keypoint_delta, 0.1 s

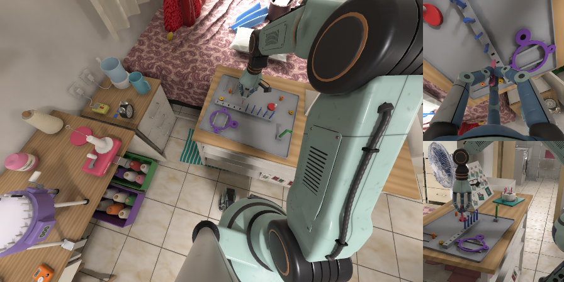R 164 559 456, -1 100 -1, -99 -1 -16, 2, tips 0 -7 147, 7 5 146, -9 7 148. Base. Camera 704, 0 93 36, 100 0 0

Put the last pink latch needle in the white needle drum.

R519469490496500497504500503t500505497i499499499m506493496 B500500500
